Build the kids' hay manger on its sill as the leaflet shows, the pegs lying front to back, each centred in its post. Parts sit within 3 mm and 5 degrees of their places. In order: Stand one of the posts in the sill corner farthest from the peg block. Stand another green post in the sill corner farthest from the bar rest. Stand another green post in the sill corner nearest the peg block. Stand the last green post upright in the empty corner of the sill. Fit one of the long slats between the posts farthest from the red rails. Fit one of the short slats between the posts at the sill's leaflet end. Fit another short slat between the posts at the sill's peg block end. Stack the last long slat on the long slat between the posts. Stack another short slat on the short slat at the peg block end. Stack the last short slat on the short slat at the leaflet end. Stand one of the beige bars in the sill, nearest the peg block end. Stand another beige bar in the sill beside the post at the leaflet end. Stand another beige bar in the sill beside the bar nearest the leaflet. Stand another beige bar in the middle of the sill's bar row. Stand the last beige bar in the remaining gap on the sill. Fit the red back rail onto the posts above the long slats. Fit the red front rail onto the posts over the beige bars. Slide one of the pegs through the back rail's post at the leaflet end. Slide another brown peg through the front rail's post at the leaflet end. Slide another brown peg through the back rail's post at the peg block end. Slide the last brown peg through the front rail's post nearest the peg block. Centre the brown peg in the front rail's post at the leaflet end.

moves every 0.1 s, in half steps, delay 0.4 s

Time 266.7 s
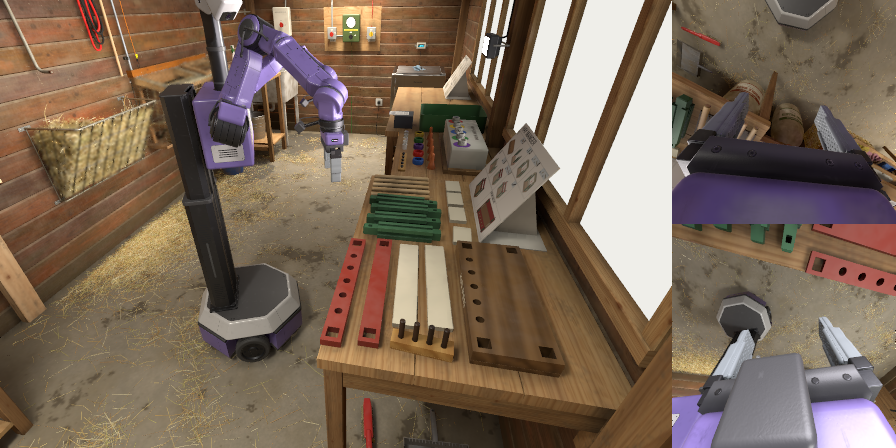C532 R496606494500600500520500402094e442518548 L489613602500600500480500598094e446543673

hold
R500496500 L500496500
R500484500e500484500 L500484500e500484500
R500466500e500466500 L500466500e500466500
R500446500e498450501 L500446500e500448500
R498432501e496440500 L498432501e497438499
R498430501e496438500 L498430501e497436499
R498434501e498438501 L500434500e498438501
R500438500e500440500 L500438500e500440500
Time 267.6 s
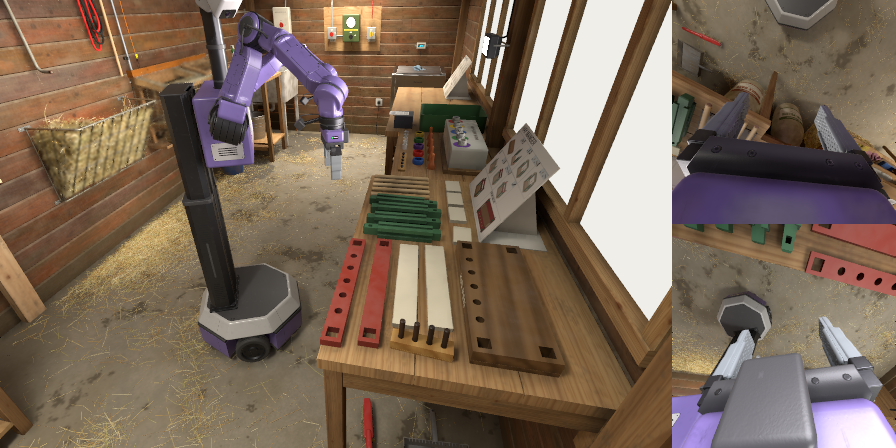C532 R497602494500600500520500402094e442514548 L489609602500600500480500598094e446539672

R500440500e500440500 L500440500e500440500
R500440500e500440500 L500440500e500440500
R500440500e500440500 L500440500e500440500
R500444500e502442499 L500446500e502442499
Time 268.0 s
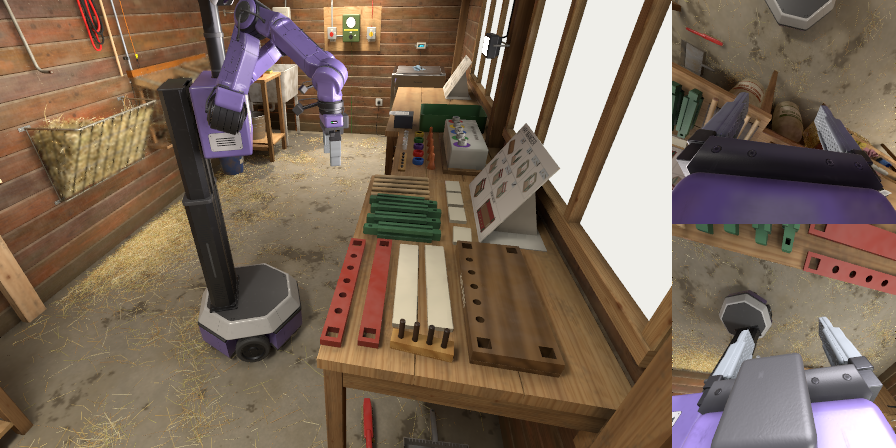C532 R496593494500600500520500402094e441507548 L489600602500600500480500598094e446532672

R500456500e506446499 L500458500e504450500
L500474500
hold
hold
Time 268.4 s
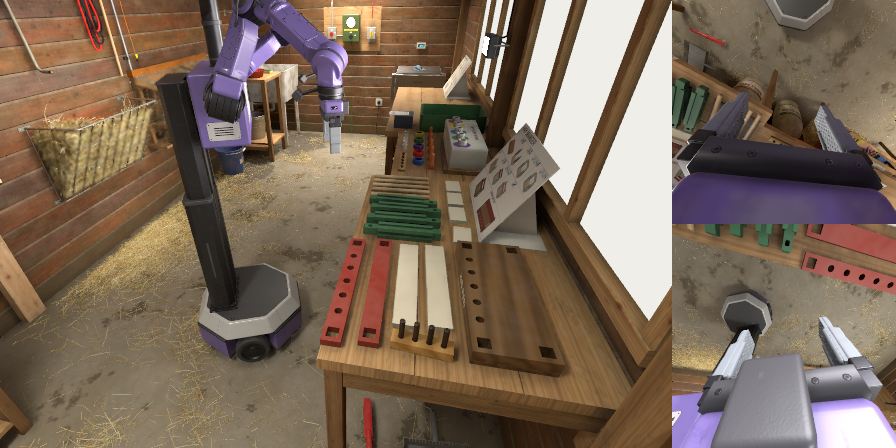C532 R496584494500600500520500402094e441498549 L489591602500600500480500598094e446522672

hold
hold
hold
B500500496
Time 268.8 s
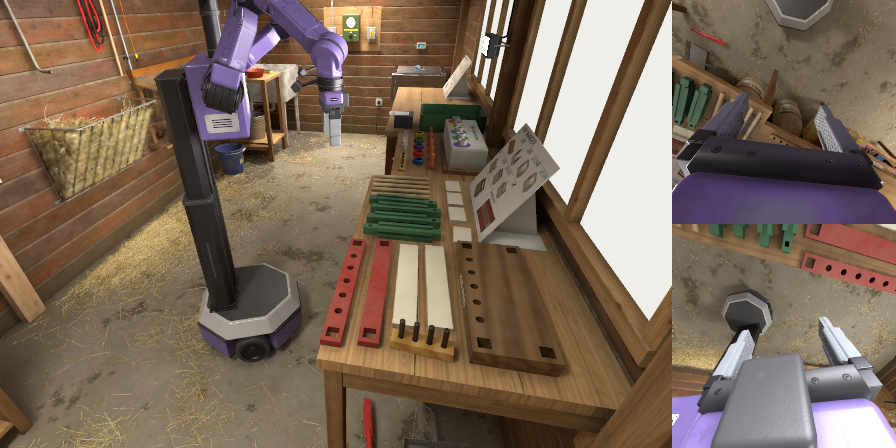C532 R496580494500600500520500402094e442491548 L489587602500600500480500598094e446516672

B500500489
L500500500 B500500479
B500500471
R498500496 B500500464
L498500496 B500500457
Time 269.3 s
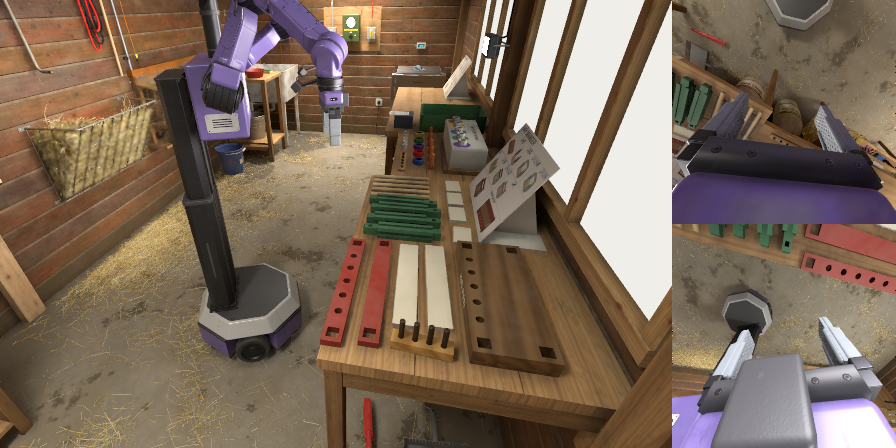C532 R496580494500600500519500402094e441491548 L489586602500600500481500598094e447516672

B500500450
R497500499 B500500443
B500500437
B500500432
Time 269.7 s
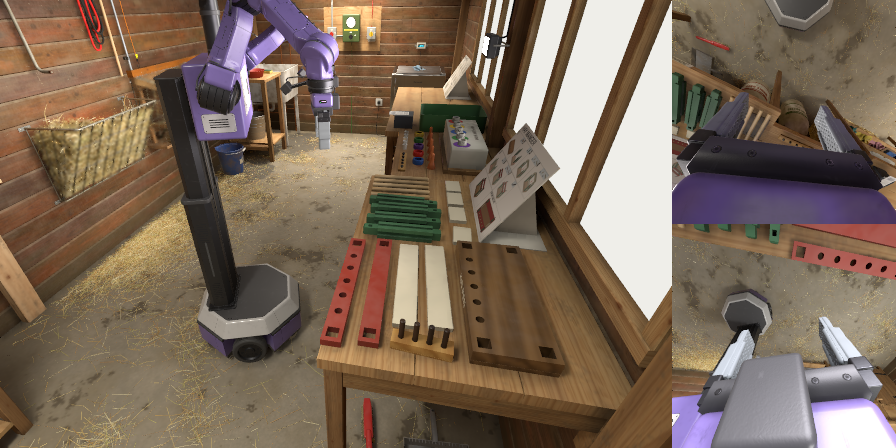C532 R489580486500600500512500401094e438491544 L490587594500600500488500599094e452516668

B500500427
R497500499 L499498498 B500500423
B500500419
B500500416
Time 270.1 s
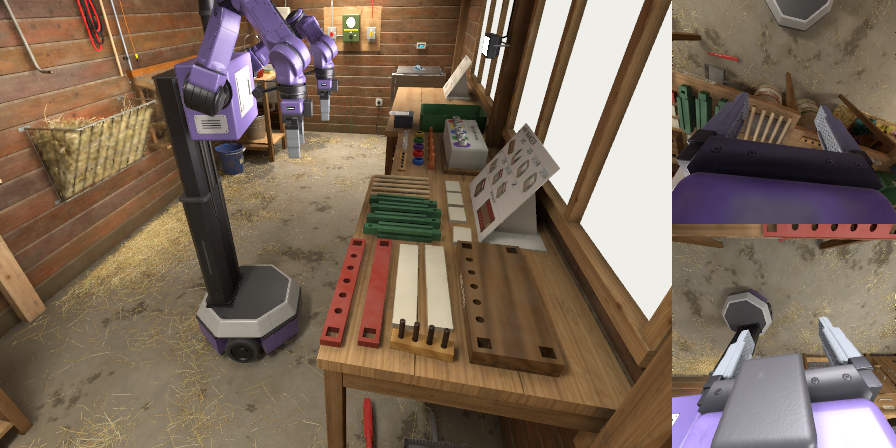C532 R471580471500600500497500400094e431491536 L489587577500600500503500600094e464516656

B500500413
B500500412
B500500411
R498498501 B500500411
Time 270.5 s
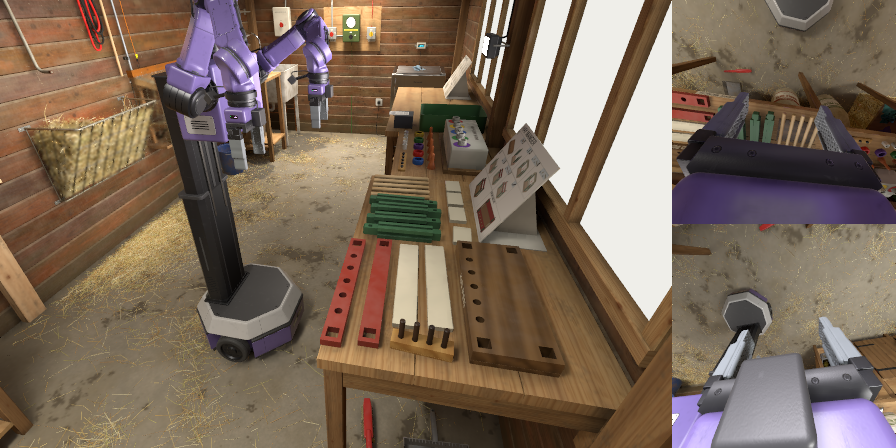C532 R444580454500600500475500403094e418491527 L484587554500600500525500597094e477516637

B500500412
B500500414
B500500416
B500500418
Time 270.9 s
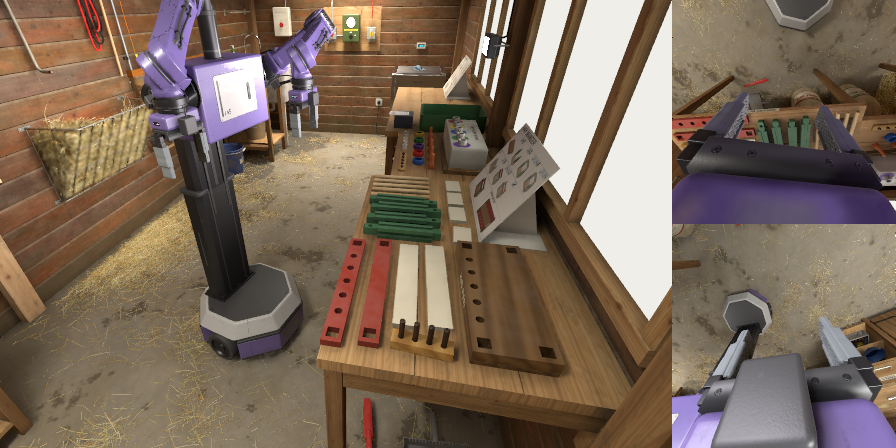C532 R408580444500600500452500412094e402491520 L473586530500600500548500588094e486516612

B500500422
B500500427
B500500432
B500500437
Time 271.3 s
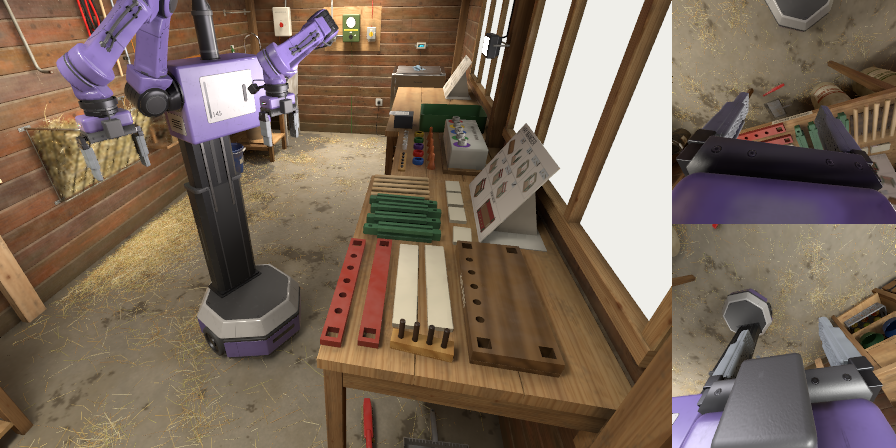C532 R367580442500600500430500429094e381491518 L453586508500600500570500571094e488516580

R503500501 B500500443
B500500450
L503500501 B500500457
R502498499 B500500464
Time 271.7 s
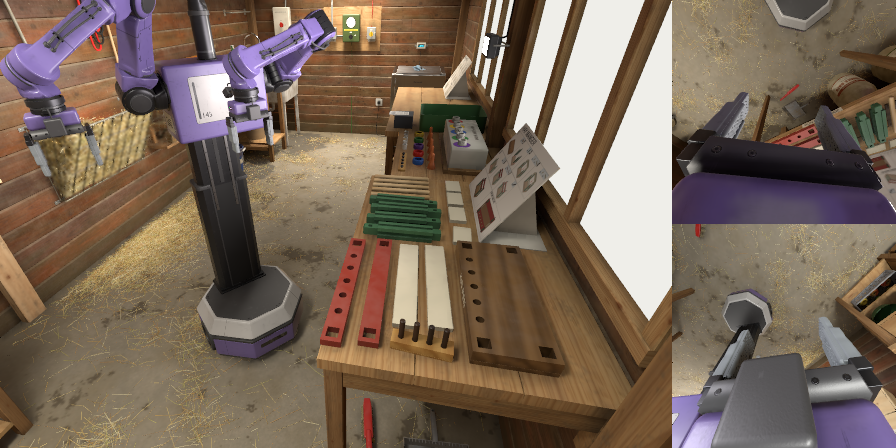C532 R341580448500600500418500443094e370491520 L437586497500600500582500557094e485516564

R502498499 B500500472
B500500480
R504500498 L503500501 B500500488
hold
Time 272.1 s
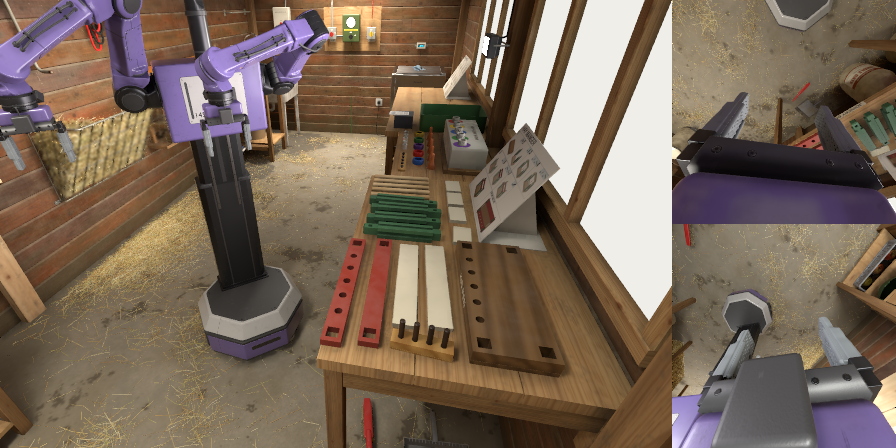C532 R321580456500600500410500456094e360491522 L423586490500600500590500544094e481516549

L503500501 B505500500
B512500501
B521500501
R504502494 B529500501
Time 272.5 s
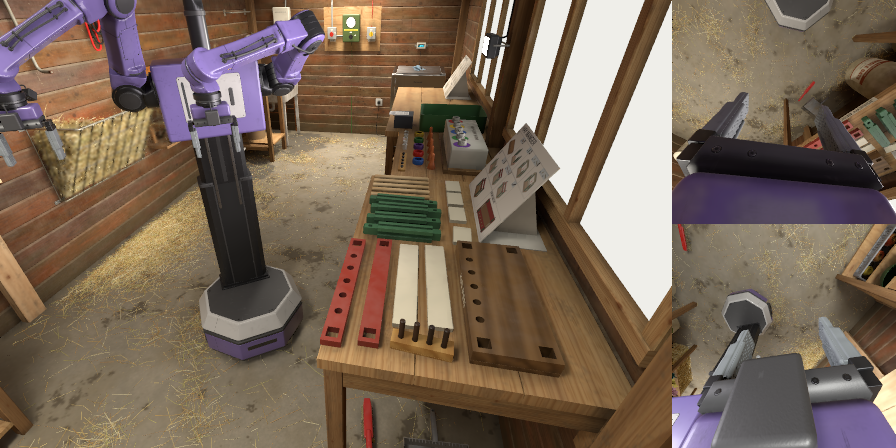C532 R312580460500600500408500462094e355491524 L417586488500600500592500538094e478516543

B536500501
B543500500
B549500500
B556500500
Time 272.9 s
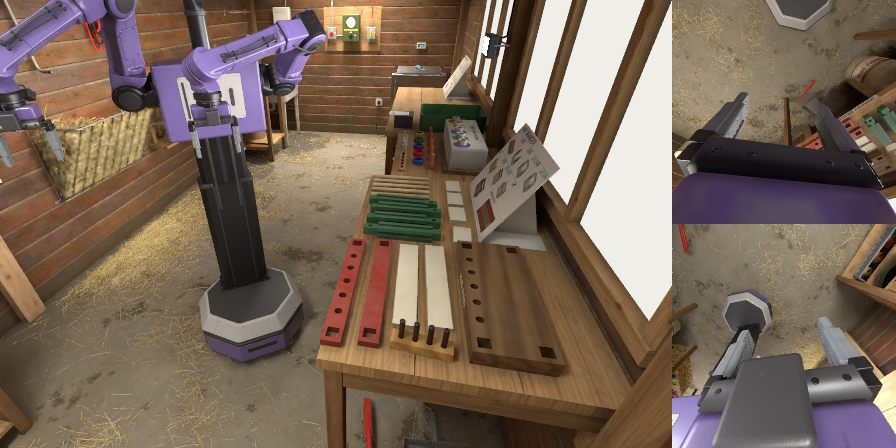C532 R315579455500600500408500462094e358491517 L419586483500600499592500538094e481516536

B561500500
B565500500
B569500501
B572500501
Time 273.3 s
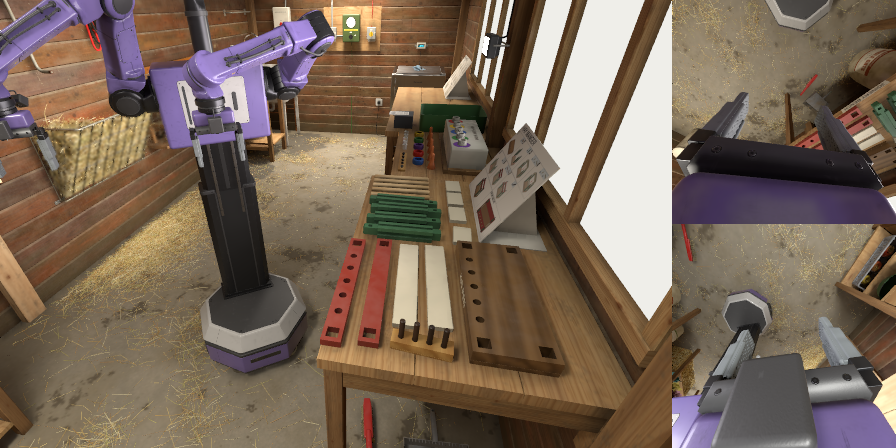C532 R321580441500600500408500462094e364491504 L425586468500600500592500538094e487516524

B575500501
B576500500
B576500500
B575500500
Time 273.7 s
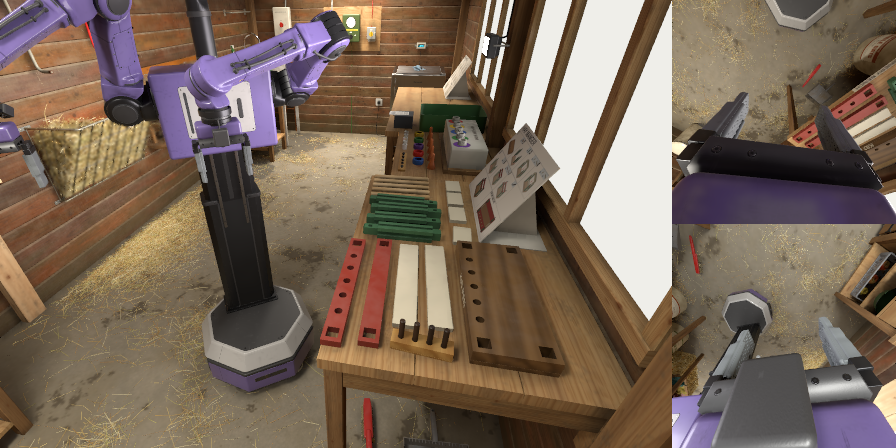C532 R331580416500600500408500461094e374491480 L436586444500600500592500538094e497516500

B574500501
B572500501
B569500500
B565500500
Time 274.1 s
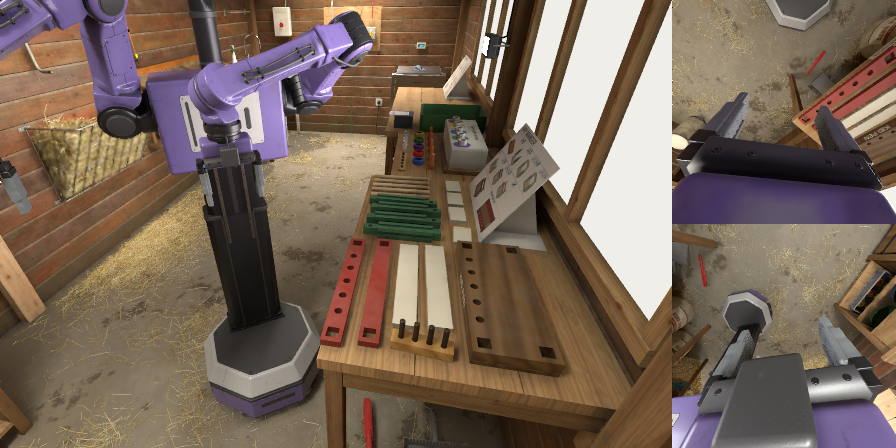C532 R345580383500600500408500461094e389491444 L449587411500600500592500539094e512516464

B561500500
B555500501
B549500500
B542500500
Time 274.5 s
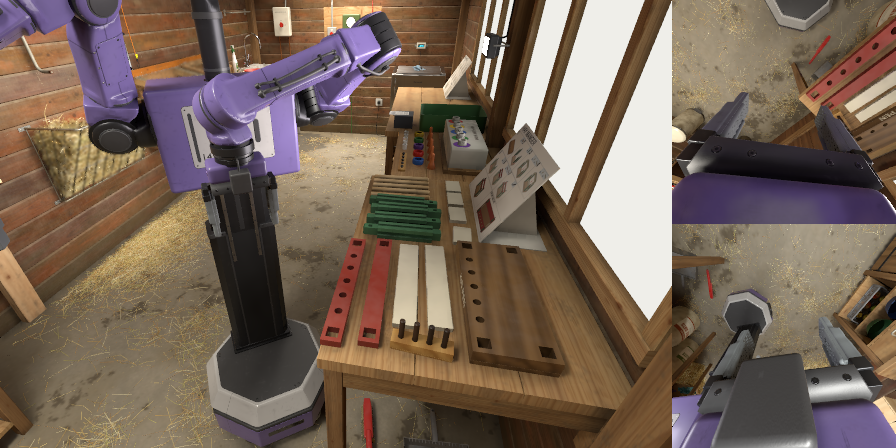C532 R355580359500600500408500461094e398491424 L459587388500600500592500539094e520516444

B535500500
B528500500
B520500500
B512500500
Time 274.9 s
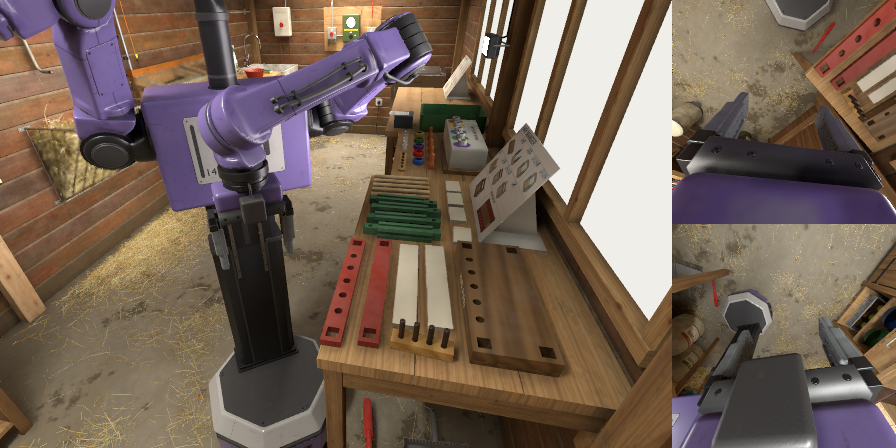C532 R364580338500600500408500461094e407491402 L469587366500600500592500539094e529516422

B505500502
B501500508
B499500520
B499500534
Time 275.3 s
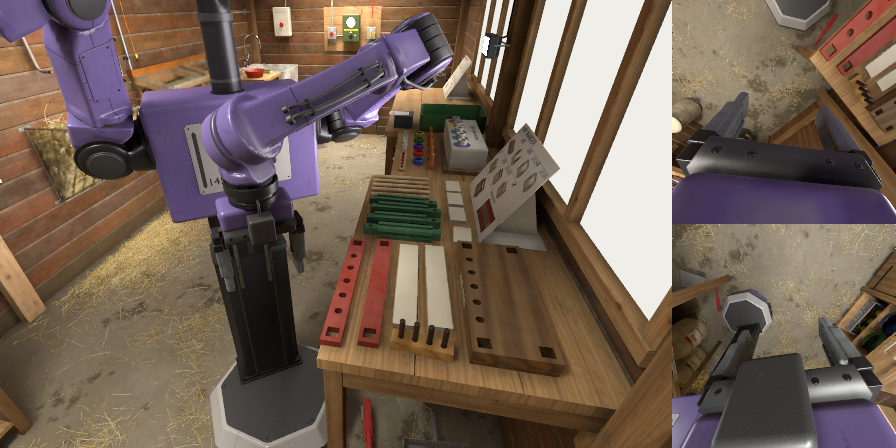C532 R369580326500600500408500461094e411491391 L473587355500600500592500539094e534516411

R505500498 L504500500 B500500548
B500500558
L507500501 B500500567
R503498501 L503500503 B500500573
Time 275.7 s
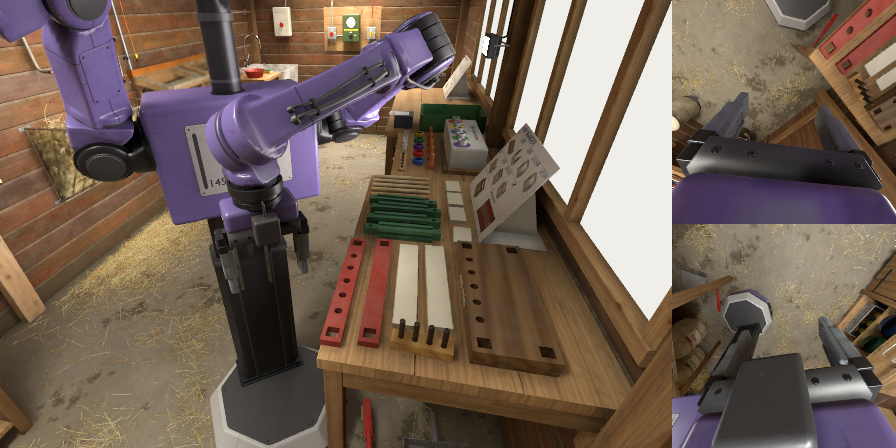C532 R373580324500600500409500458094e415491389 L477586356500600500591500542094e536516415

R501498502 B500500578
B500500580
B500500581
B500500579
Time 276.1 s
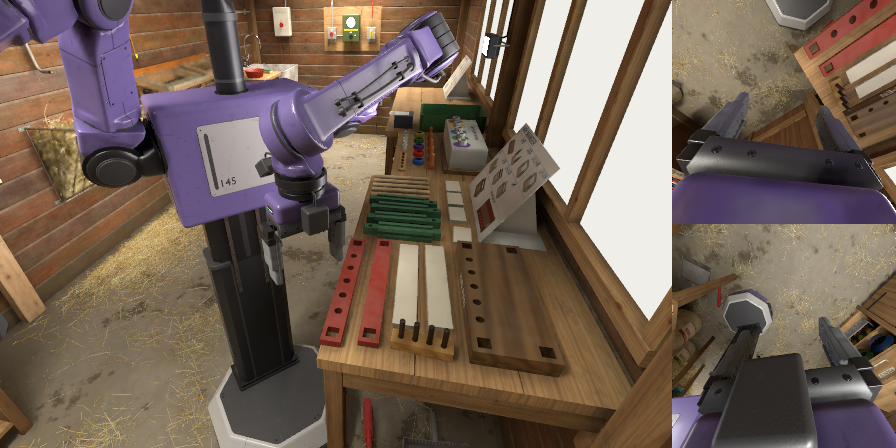C532 R397580314500600500418500443094e427491385 L494587363500600500582500557094e542516433

B500500574
B500500567
B500500558
B500500548
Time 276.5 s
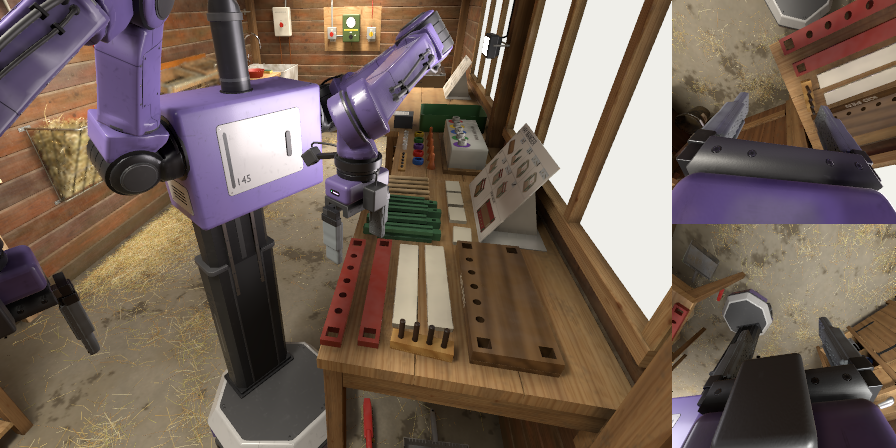C532 R426580308500600500431500428094e440491384 L511586376500600500569500572094e544516452

R496500500 B500500536
B500500523
L498500496
R495500498
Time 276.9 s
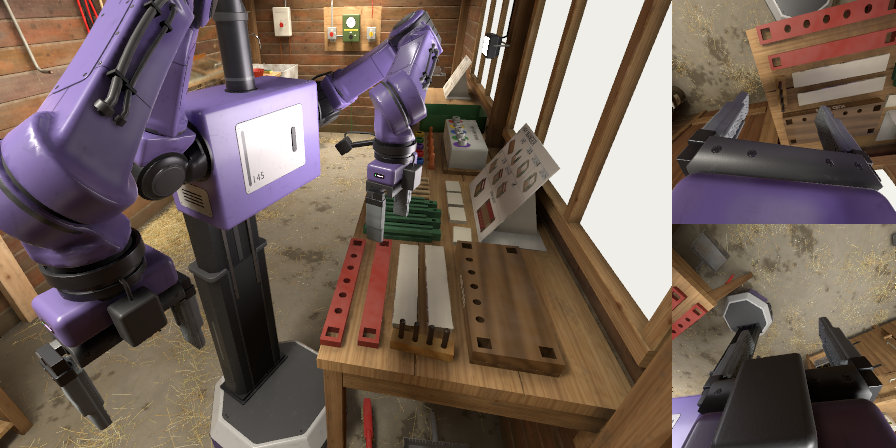C532 R458580309500600500448500415094e456491386 L526587393500600500552500585094e542516476

hold
R497500499
hold
hold
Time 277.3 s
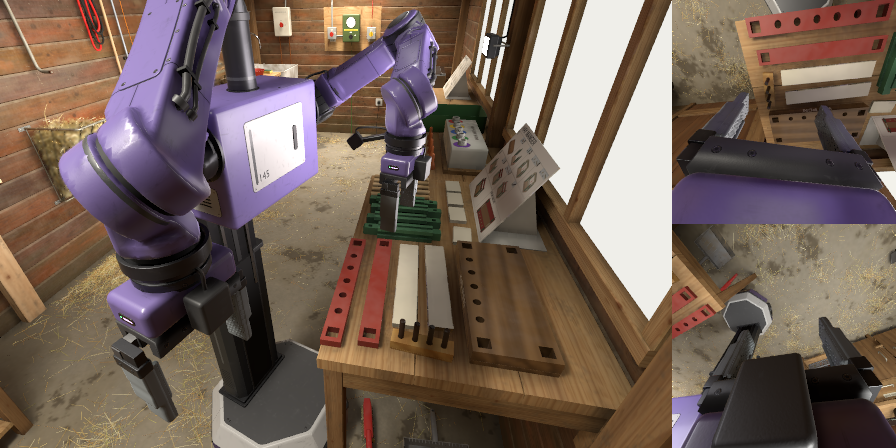C532 R466580310500600500453500412094e458491387 L530587398500600500547500588094e541516480

L511512519500486500500
L521522537500470500460
L531536561500450500460
L537544580500436500471
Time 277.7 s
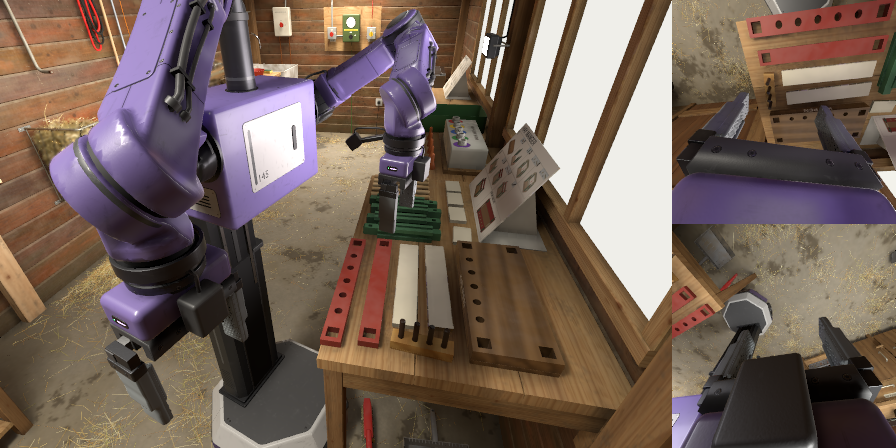C532 R465580310500600500452500412094e458491387 L529587398500600500548500588094e541516479

L539548594500424500500
L539548603501420502500
L534548607502416505500
L530546609504416509500
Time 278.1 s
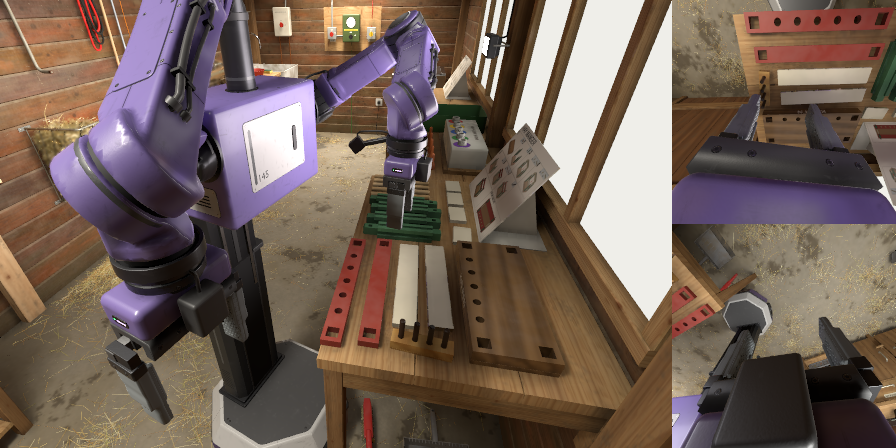C532 R465580310500600500452500412094e458491387 L531589401500600500537500593054e543517483

L529544610507416510500
L527544611507416512500
L525542611510416513500
L523542612512416512500
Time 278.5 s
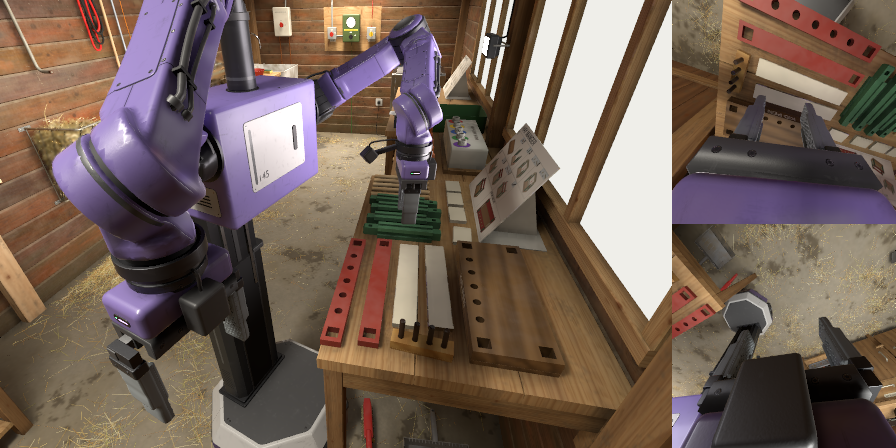C532 R465580310500600500452500412094e458491387 L538596416499600500497500600050e547519497

L521540613515418513500
L521540613515418513500
L521538613516418512500
L521538613518418512500
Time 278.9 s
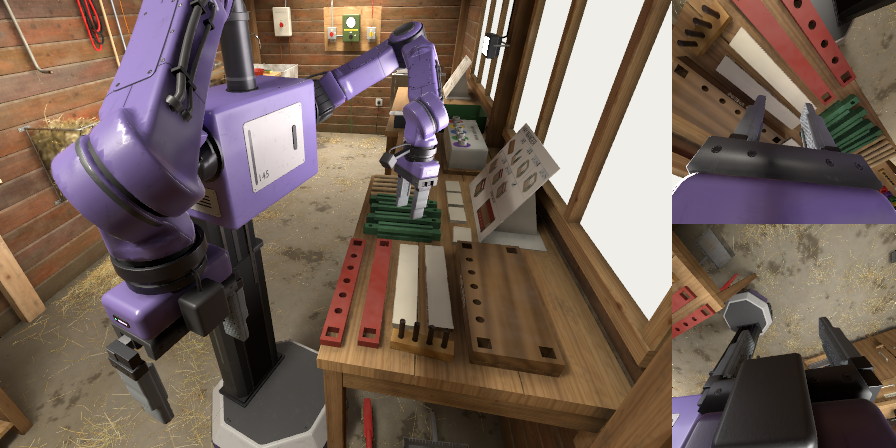C532 R465580310500600500452500412094e458491387 L542603433493600501455496589050e548524513

L520538616521418513500
L520538616523420512500
L520538616524420514500
L520538616525422513500
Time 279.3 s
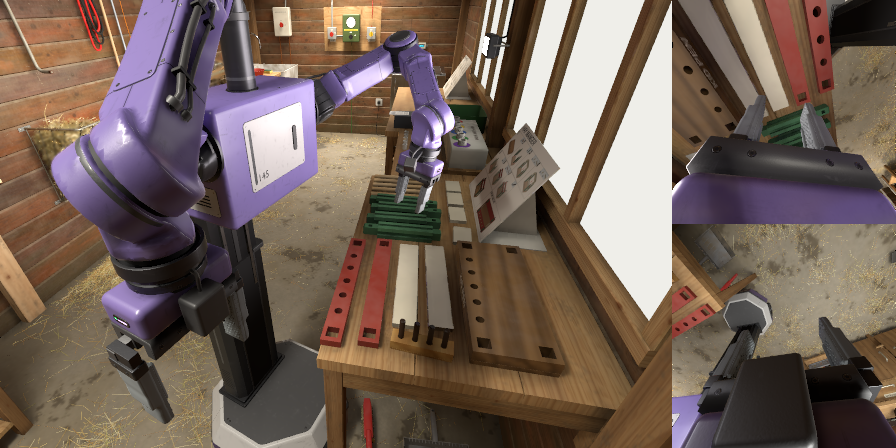C532 R465580310500600500452500412094e458491387 L546610452484599503419485556050e545531532

L520536616527422512500
L521536617531422510500
L521536617533422510500
L522538619535424511500
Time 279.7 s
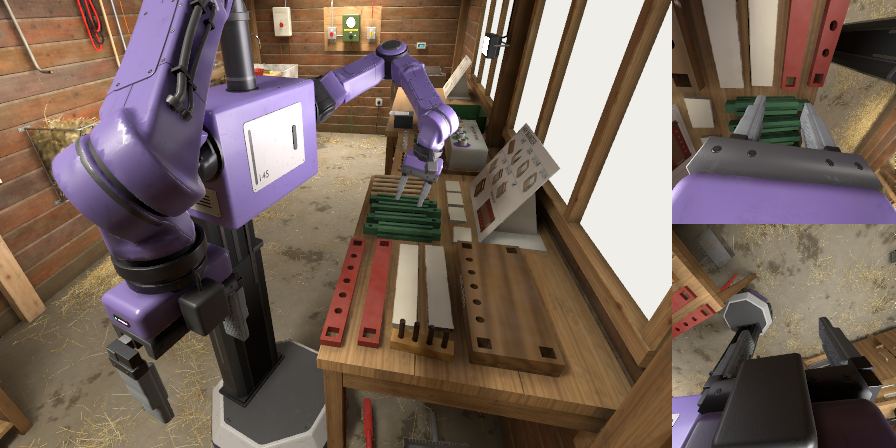C532 R465580310500600500452500412094e458491387 L549616470475597505404475515050e539538545

L522538619535424511500
L523538621537426510500
L525538622538426507500
L526538624538426507500
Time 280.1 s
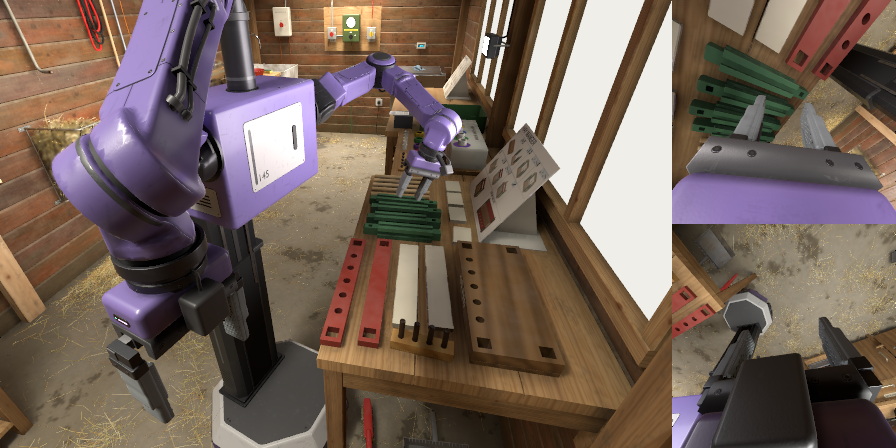C532 R465580310500600500452500412094e458491387 L552621487467594507409470472050e531548556

L527540626540428506500
L529538625540430506500
L529536616539436505500
L528532603535444500500
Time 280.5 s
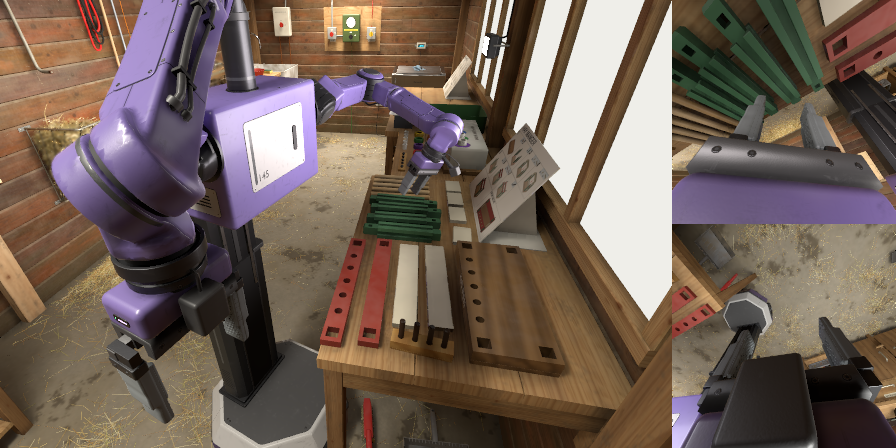C532 R465580310500600500452500412094e458491387 L555627503459591509426473438050e525558561

L525528587530456498500
L522522571523466497500
L516516547514478498500
hold
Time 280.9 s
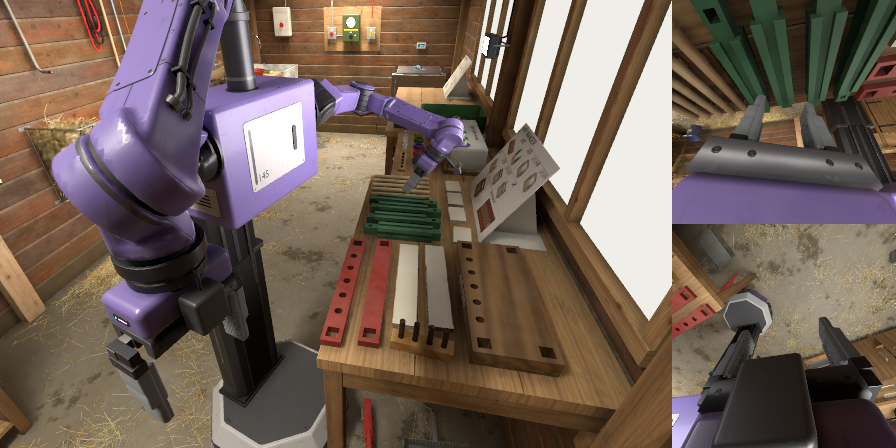C532 R465580310500600500452500412094e458491387 L560633521453587510455486412050e519567564

L505502511504496498500
hold
hold
L500500500
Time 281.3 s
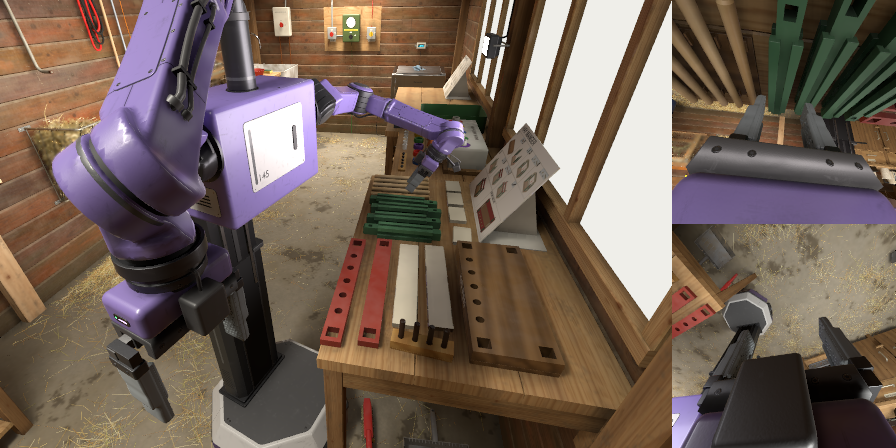C532 R465580310500600500452500412094e458491387 L563637533451586511475498403050e518568564

L498504501
L494522501
L486544502
L479562503
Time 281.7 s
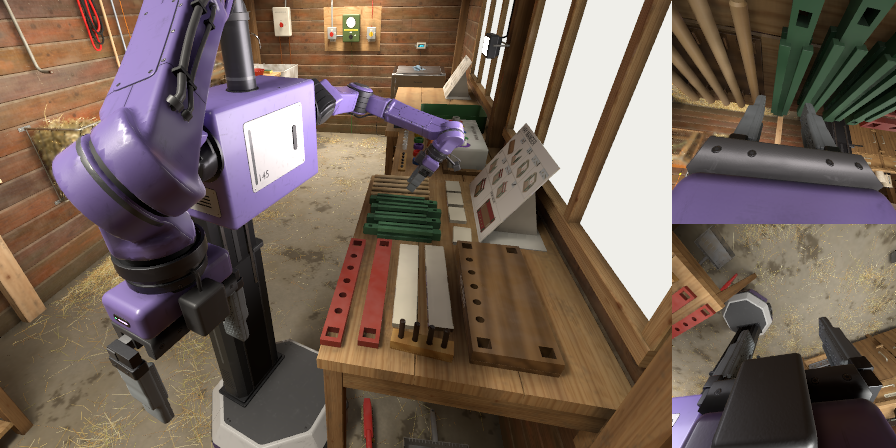C532 R465580310500600500452500412094e458491387 L564637534451587511477500403050e518568564

L477568503
L480562504
L484550503
L490534502e489520500
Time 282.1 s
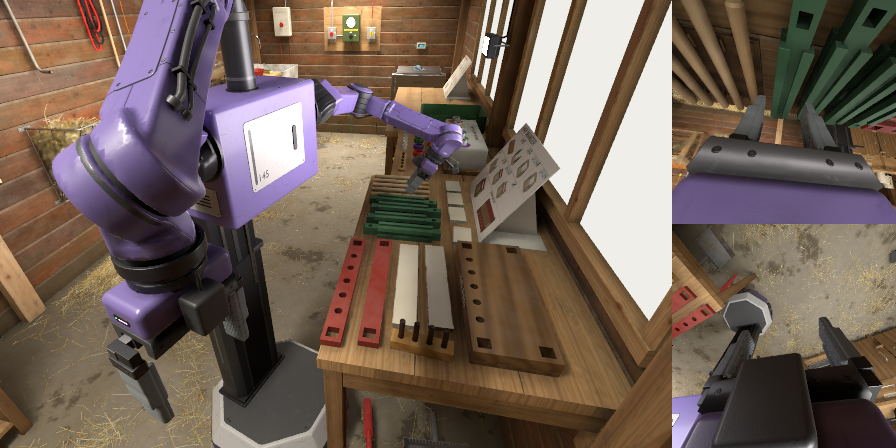C532 R465580310500600500452500412094e458491387 L562641535451587512477500403050e517568564

L494522501
hold
L498506501499500498481
hold
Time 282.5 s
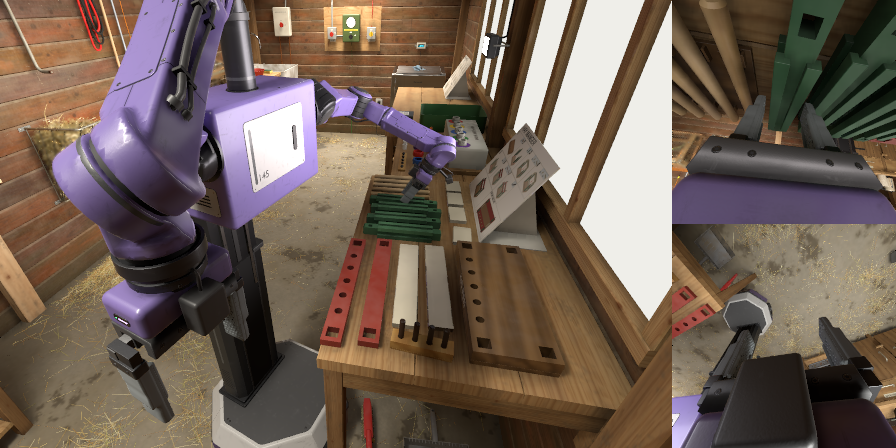C532 R465580310500600500452500412094e458491387 L559650535451586512477500403050e517571564

hold
hold
L500500500
L500494500500500500490
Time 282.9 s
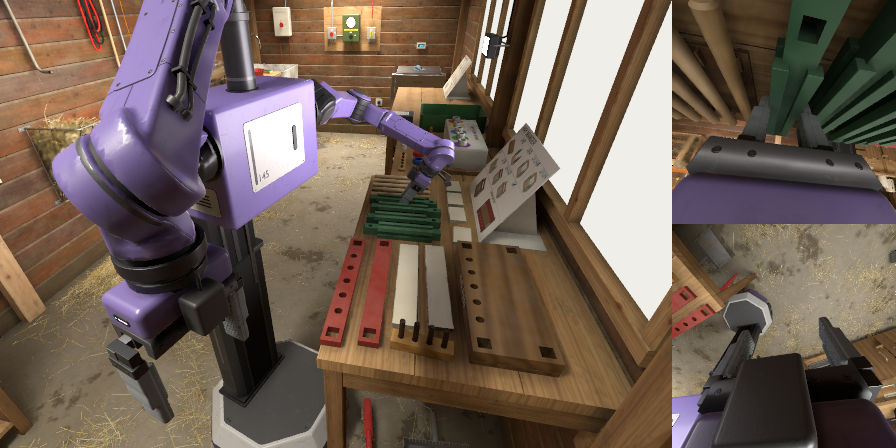C532 R465580310500600500452500412094e458491387 L559652535451587511477500403039e516573564

L500482500
L499460498
L499440498
L499424498
L497422499
L499438498
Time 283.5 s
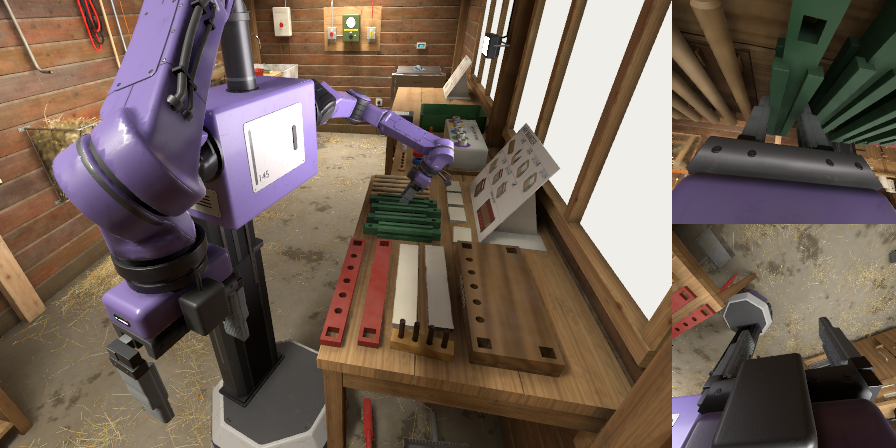C532 R465580310500600500452500412094e458491387 L559651535452587511477500403039e515573564

hold
L500484500
hold
hold
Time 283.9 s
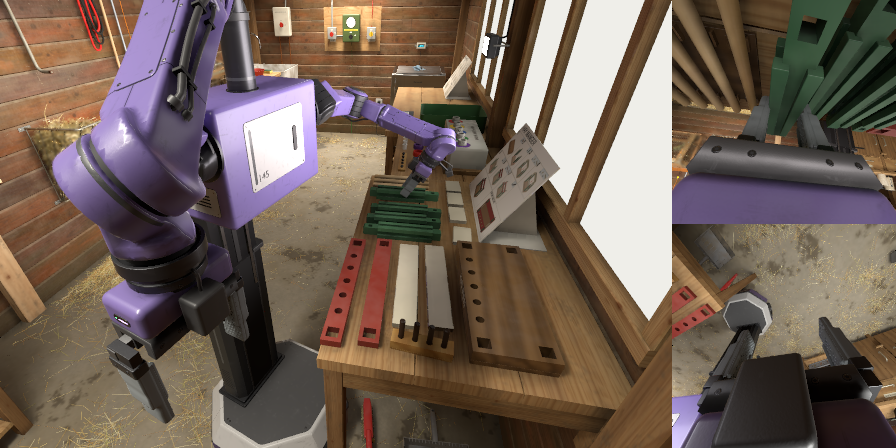C532 R465580310500600500452500412094e458491387 L559641535452587511477500403039e513571566

hold
L507480477498500490500
L518462453496500480500
L537442420494500466500
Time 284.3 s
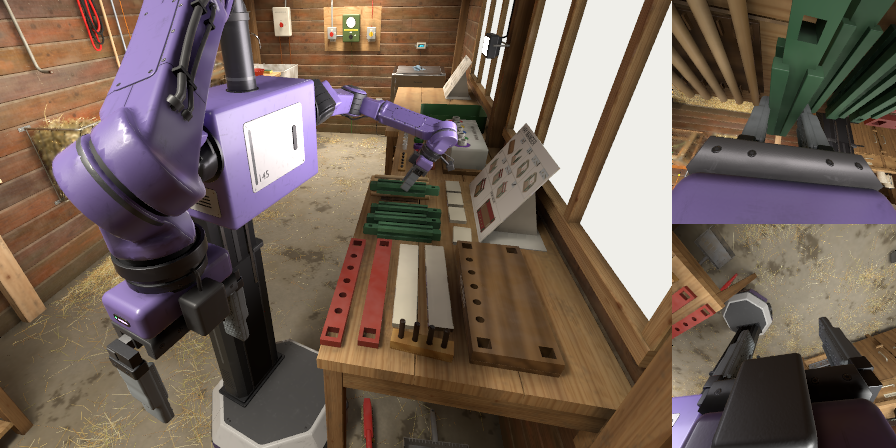C532 R465580310500600500452500412094e458491387 L559637535452587511477500403039e513570566

L551434397491500456500
L568430381489500446500
L580432373487500440500
L591438370484500435500
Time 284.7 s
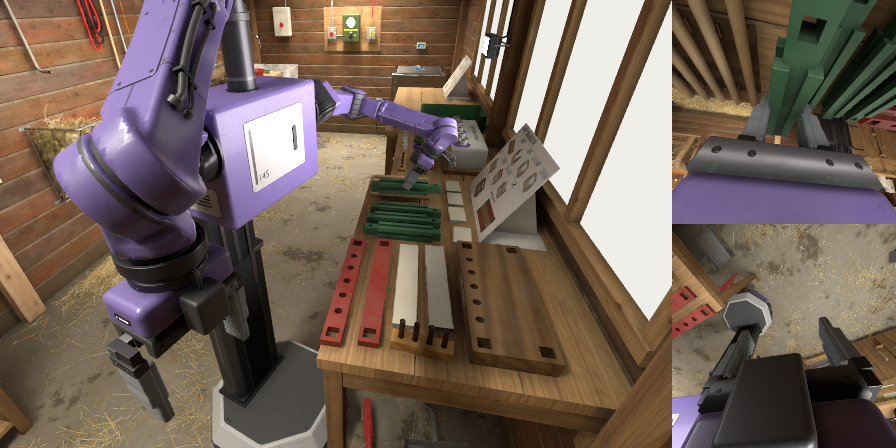C532 R465580310500600500452500412094e458491387 L561633530459590510477500403039e512571566

L598442370485498432500e547462484
L602448370485498430500e554426483
L607454370484498428500e558394477
L609460369482500429500e563380466
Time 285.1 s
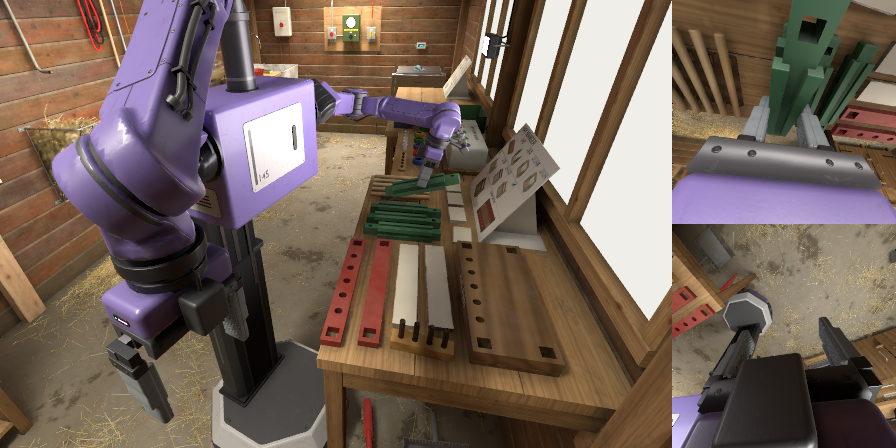C532 R465580310500600500452500412094e458491387 L572623512487599505477502403039e516571564

L609466369481500427500e565380449
L609474369481502427500
L609480369481502427500
L608488372481504427500
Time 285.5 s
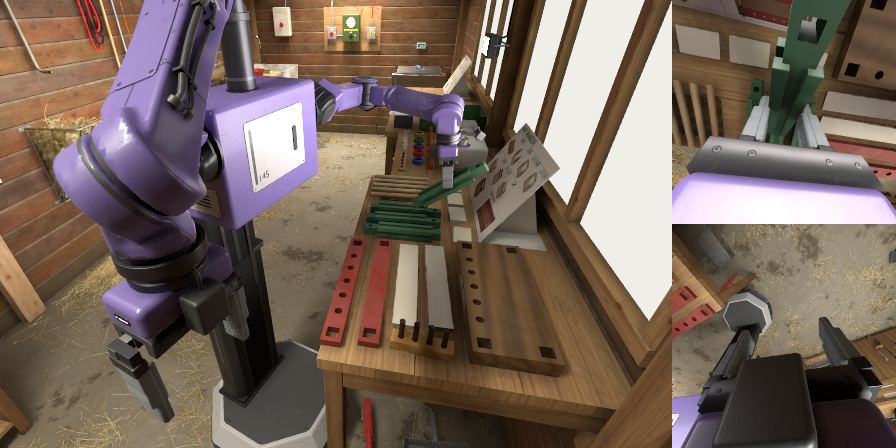C532 R465580310500600500452500412094e458491387 L586617495519598500479504402039e523562562

L602496374480504430500
L589508384482504434500
L574518400484504444500
L556524423487504455500
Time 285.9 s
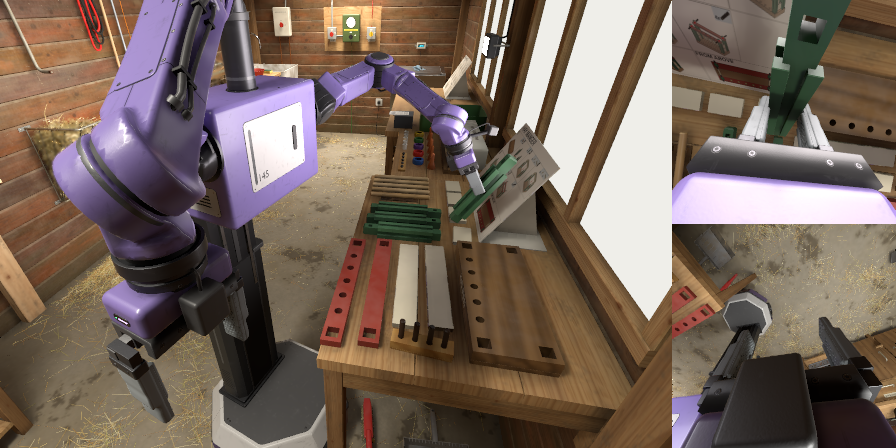C532 R465580310500600500452500412094e458491387 L603612477554584493481503402039e533544553

L539524444490504467500
L522518466495502478500
L510510483496502486500
hold
